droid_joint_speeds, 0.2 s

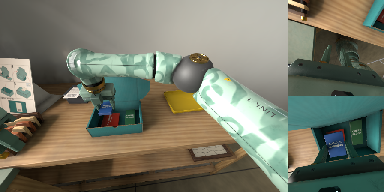R joints 116 -8 -93 68 126 -107 114, 542 103 114, 17 -1 -99, -6 -100 0, 54. L joints 126 74 -86 132 158 -131 108, 378 308 169, -1 0 -100, 0 -100 0, 29. Torso joints 200. Base. Head -10 39. Camera 214 -13 424, 77 -13 -63, -17 -99 0

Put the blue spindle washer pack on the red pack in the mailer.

[-0.01, 0.00, 0.01, -0.01, -0.01, 0.01, -0.01, 0.55, -0.01, 0.02, 0.00, 0.00, 0.00, 0.00, -0.02, 0.73, 0.000, 0.000, 0.000, 0.00, 0.00, 0.00]
